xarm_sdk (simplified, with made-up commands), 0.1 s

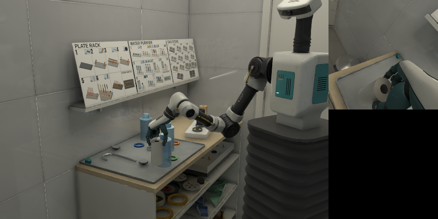R 453 -379 155, 1 -1 -100, 86 -50 1, 32, tips 15 14 124, 15 77 125, 6 44 64, -10 41 57, -21 40 52. Base. Camera 1106 850 654, -48 -85 -24, -87 49 0
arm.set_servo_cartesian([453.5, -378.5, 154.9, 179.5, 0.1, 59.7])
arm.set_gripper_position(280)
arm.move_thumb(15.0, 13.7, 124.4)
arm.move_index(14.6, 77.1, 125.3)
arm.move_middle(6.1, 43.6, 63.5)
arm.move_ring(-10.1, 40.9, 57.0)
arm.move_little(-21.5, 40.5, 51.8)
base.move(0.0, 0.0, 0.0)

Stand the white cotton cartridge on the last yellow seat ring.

arm.set_servo_cartesian([454.3, -378.9, 206.3, 179.7, 0.0, 60.3])
arm.set_gripper_position(149)
arm.move_thumb(15.9, 31.2, 121.4)
arm.move_index(16.4, 60.5, 122.5)
arm.move_middle(6.1, 44.4, 63.0)
arm.move_ring(-10.4, 41.0, 57.0)
arm.move_little(-21.3, 41.2, 51.1)
